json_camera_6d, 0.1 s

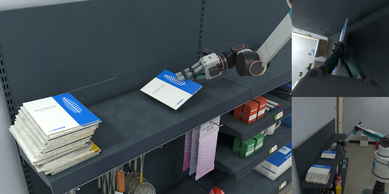R 145 -78 1192, -93 36 2, 29 72 63, 3. Camera 555, 0 -89 -46
{"arm": {"position": [0.145, -0.078, 1.192], "rotation": [-0.217, -0.595, 0.774, 0.289, 0.718, 0.633], "gripper": 0.003}}

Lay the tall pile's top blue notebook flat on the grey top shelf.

{"arm": {"position": [0.153, -0.068, 1.206], "rotation": [-0.214, -0.595, 0.775, 0.293, 0.717, 0.632], "gripper": 0.000}}
